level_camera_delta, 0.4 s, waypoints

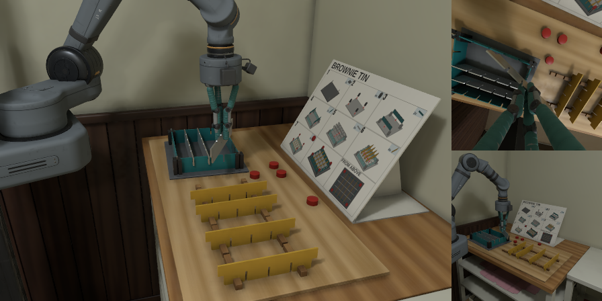R -12 355 895, 0 100 0, 97 0 -24, 7. Base. Camera 470, 0 41 91, 100 0 0

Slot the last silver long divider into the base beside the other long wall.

R483506597500452500493
